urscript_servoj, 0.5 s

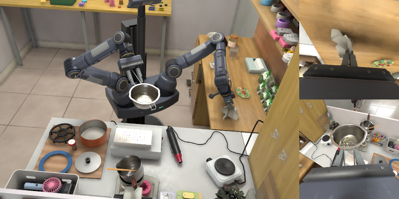R joints 68 32 138 97 104 -94 48, 417 -221 413, 79 1 -62, 1 -100 0, 33. L joints 62 36 70 108 -85 76 102, 454 403 62, 19 41 -89, -90 43 0, 2. Torso joints 360. Base. Camera 1347 -624 1165, -68 35 -65, 43 90 3
servoj([1.1797, 0.5575, 2.4005, 1.6996, 1.8200, -1.6324, 0.8336]) # right
rq_move(178) # right
servoj([1.0883, 0.6338, 1.2182, 1.8928, -1.4891, 1.3337, 1.7805]) # left
rq_move(251) # left
set_torso([0.360])
set_base([0.000, 0.000, 0.0000])

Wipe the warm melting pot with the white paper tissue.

servoj([1.1814, 0.5594, 2.4028, 1.7039, 1.8172, -1.6309, 0.8359]) # right
rq_move(188) # right
servoj([1.0733, 0.6928, 1.1645, 1.9257, -1.5747, 1.3067, 1.8473]) # left
rq_move(246) # left
